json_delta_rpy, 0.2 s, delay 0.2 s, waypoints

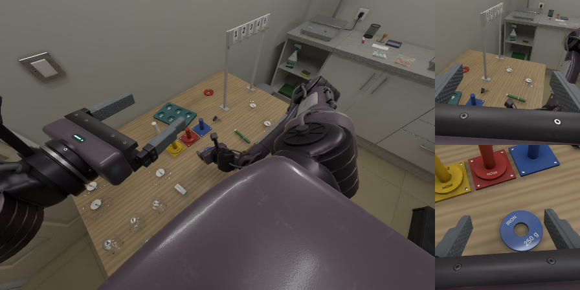R 411 -291 882, 75 -18 -64, -24 -97 0, 90. L 321 -105 1310, 27 -95 -18, -96 -27 -3, 110. Camera 104 -52 1491, 39 -40 -83, -71 -70 0

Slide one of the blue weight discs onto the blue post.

{"right": {"position": {"x": -6.0, "y": -17.3, "z": -17.5}, "rotation": {"roll": 0.1, "pitch": 0.0, "yaw": -1.2}}, "left": {"position": {"x": 0.7, "y": -0.1, "z": -0.5}}}
